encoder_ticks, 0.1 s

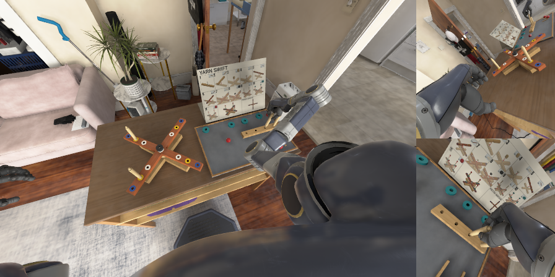R joints 25 43 39 77 9 -99 -66, 472 -501 127, 0 0 -100, 99 17 0, 2, tips 15 33 124, 16 57 125, 7 44 67, -10 41 59, -21 40 53. L joints 97 64 -63 73 117 -94 -75, 382 472 245, 26 -31 -91, -58 70 -41, 56, tips 15 -11 125, 21 -82 126, 4 -82 125, -13 -83 122, -27 -84 109. Torso joints 673. Base. Head -19 56. Camera 100 -22 670, 53 -18 -83, -32 -95 0
2334,2537,2492,2929,2147,925,1292,2,15,33,124,16,57,125,7,44,67,-10,41,59,-21,40,53,3156,2772,1334,2873,3377,981,1191,56,15,-11,125,21,-82,126,4,-82,125,-13,-83,122,-27,-84,109,673,0,0,2048,1834,2684

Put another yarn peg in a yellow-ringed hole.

2305,2567,2490,2980,2124,867,1329,0,17,47,119,18,43,120,7,44,64,-10,41,57,-21,41,52,3155,2771,1333,2872,3376,981,1189,56,15,-11,125,21,-83,126,4,-82,125,-13,-83,122,-27,-84,109,674,0,0,2048,1835,2683
